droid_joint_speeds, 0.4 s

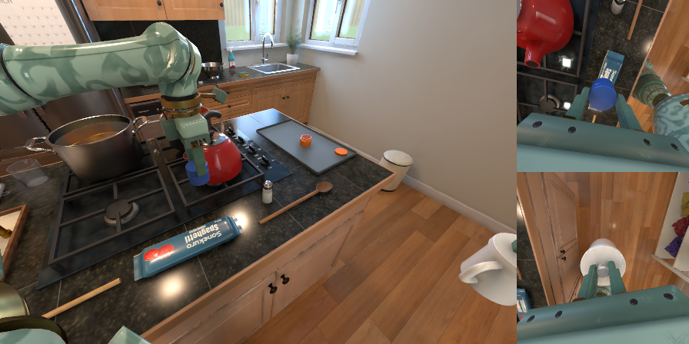R joints 134 58 -116 114 -105 110 -145, 411 -290 248, 0 0 -100, -34 -94 0, 20. L joints 128 60 -108 113 147 -115 55, 410 290 248, -1 0 -100, -57 -82 1, 47. Torso joints 374. Base. Head 21 39. Camera 134 31 508, 72 28 -63, 37 -93 0

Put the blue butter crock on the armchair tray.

[0.00, 0.00, 0.00, 0.00, 0.00, 0.00, 0.00, 1.00, 0.00, 0.00, 0.00, 0.00, 0.00, 0.00, 0.00, 0.66, 0.000, -0.125, 0.086, 0.000, 0.00, 0.00]
